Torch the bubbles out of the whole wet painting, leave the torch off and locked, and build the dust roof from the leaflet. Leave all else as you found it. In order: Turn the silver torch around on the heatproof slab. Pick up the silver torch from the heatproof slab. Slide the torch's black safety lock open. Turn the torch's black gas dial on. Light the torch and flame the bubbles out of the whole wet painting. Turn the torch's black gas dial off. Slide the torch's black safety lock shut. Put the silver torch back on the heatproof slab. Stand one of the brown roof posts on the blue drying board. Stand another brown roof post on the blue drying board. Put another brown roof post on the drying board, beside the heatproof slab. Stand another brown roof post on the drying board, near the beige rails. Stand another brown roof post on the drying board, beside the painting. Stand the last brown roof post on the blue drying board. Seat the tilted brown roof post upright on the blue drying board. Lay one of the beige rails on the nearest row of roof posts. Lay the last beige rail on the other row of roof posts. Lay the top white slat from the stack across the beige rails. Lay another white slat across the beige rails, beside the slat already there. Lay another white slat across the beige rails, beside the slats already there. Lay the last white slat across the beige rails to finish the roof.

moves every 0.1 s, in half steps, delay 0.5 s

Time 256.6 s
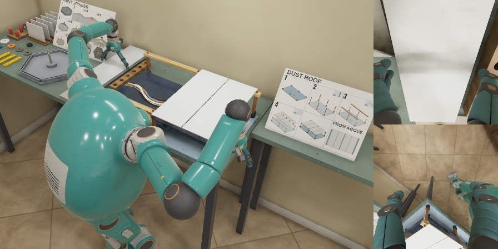C540 R548716450500600501404500472126t500425646i512574647m488574647e510683392 L414776704500600500585500447126t500590636i512411637m488411637e387704635

Lt500495504i500505503m500506504
hold
Lt500494504i500504503m500506504
Lt500493504i500503502m500505503
Lt500498501i500499499m500501500
Lt500492504i500504502m500506503
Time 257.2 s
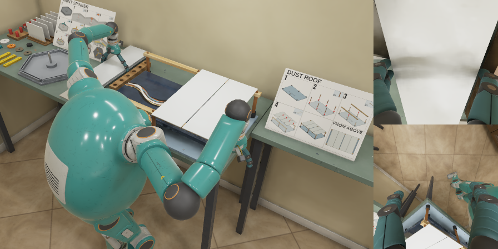C540 R548716450500600501404500472126t500425646i512574647m488574647e510683392 L414779704500600500585500447126t500590636i512411637m488411637e387705636

Lt500484507i500510505m500512506
Lt500479508i500515506m500517507
L500502500i500514506
Li500514506m500517507
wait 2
L500496500
L500486500
L500472500
L500462500
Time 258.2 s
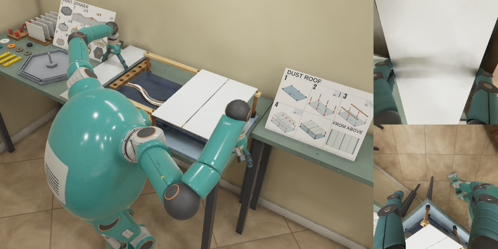C540 R548716450500600501404500472126t500425646i512574647m488574647e510683392 L414778704500600500585500447126t500583640i512417640m488416641e387705636

L500450500
L500440500
L500430500
L504420496
L511416485
L521420470
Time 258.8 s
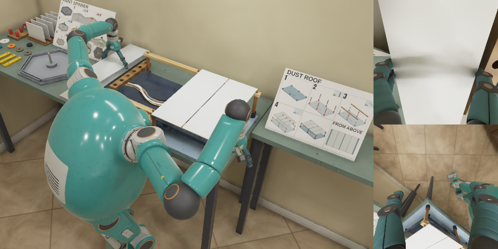C540 R548716450500600501404500472126t500425646i512574647m488574647e510683392 L414772704500600500585500447126t500583640i512417640m488416641e387703635

L532428453
L542436438
L551442429
L555448424
L558462420
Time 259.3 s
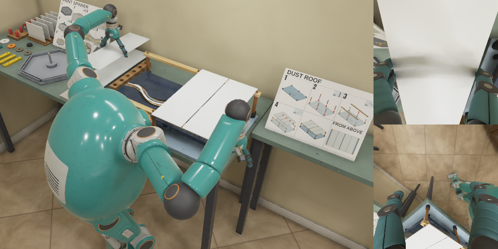C540 R548716450500600501404500472126t500425646i512574647m488574647e510683392 L415752701500600500585500447126t500583640i512417640m488416641e385696634

L562474416
L564486415
L564496415t500482507m500518507
L566500415
L566500415e519494506
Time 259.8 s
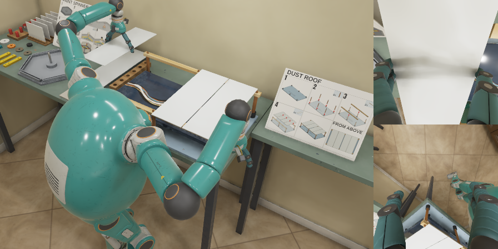C540 R548716450500600501404500472126t500425646i512574647m488574647e510683392 L428736683500600501585501447126t500583640i512417640m488416641e378688629

L566500413500500500500e523498510
L566498413e534504515
L564502415
L566498415
L566500415
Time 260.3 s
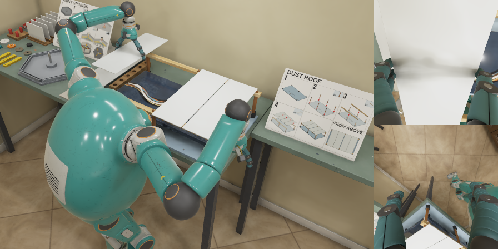C540 R548716450500600501404500472126t500425646i512574647m488574647e510683392 L446734660500600500585500447126t500583640i512417640m488417641e378687629

L566500415500500498500
L564500415
L561500422e573504511
L553500430e569498505
L545500441
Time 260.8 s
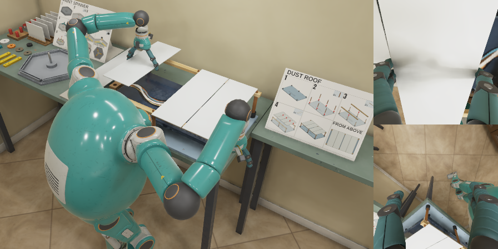C540 R548716450500600501404500472126t500425646i512574647m488574647e510683392 L462734638499600500585501447126t500583640i512417640m488417641e389688633

L532502457
L521510472
L511512485
L503512494
L500508500
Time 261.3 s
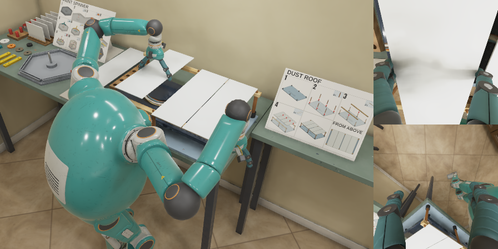C540 R548716450500600500404500472126t500425646i512574647m488574647e510683392 L478734617500600500585500447126t500583640i512417641m488417641e408689637

L500502500
hold
hold
hold
hold
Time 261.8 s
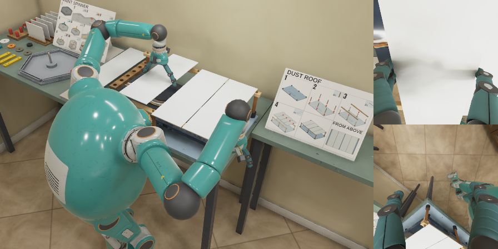C540 R548716450500600501404500472126t500425646i512574647m488574647e510683392 L483737610500600500585500447126t500583640i512417641m488417641e416691637

hold
L500506500502500500500
L500514500504500500500
L498522500504500498500
L498528500504500498500
L498528502
L500524500
L500516500
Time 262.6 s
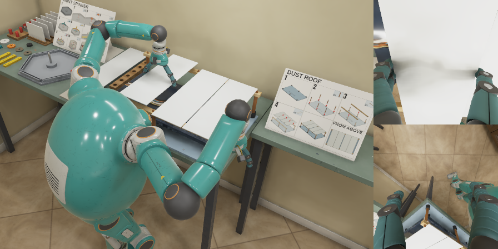C540 R548716450500600501404500472126t500425646i512574647m488574647e510683392 L484738610500600501585500447126t500583640i512417641m488417641e415691637

L500512500t500483507i500514506m500519507
hold
hold
L500500500
hold
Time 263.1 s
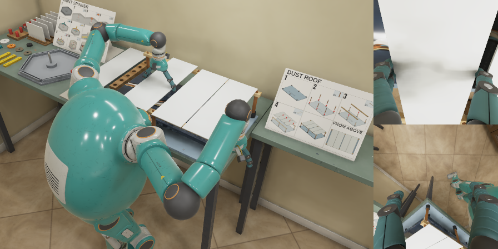C540 R548716450500600501404500472126t500425646i512574647m488574647e510683392 L483745610501600503585501447126t500583640i512417641m488417641e415694638

hold
Lt500486506i500509504m500513506
Lt500496502i500503501m500504502
Lt500501500i500499500m500499500
L500500500t500502499i500498499m500498499
Lt500503498i500497498m500497498
Lt500503497i500496497m500496497
Lt500505496i500495496m500496496
Li500496497m500496497
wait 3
